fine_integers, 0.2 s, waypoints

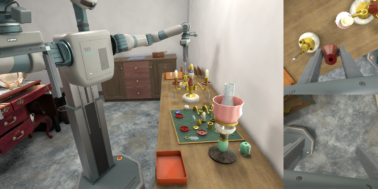R 454 -478 442, 0 0 -100, 0 -100 0, 128. L 317 779 303, 0 -1 -100, 17 -99 1, 42. Base. Camera 928 -608 594, -59 72 -37, 79 60 -9
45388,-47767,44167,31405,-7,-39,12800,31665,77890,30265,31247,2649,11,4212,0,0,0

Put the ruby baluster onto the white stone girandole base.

45382,-47768,44195,31406,-10,-26,12800,28523,84726,28940,31355,2704,41,3213,9,-17,-5
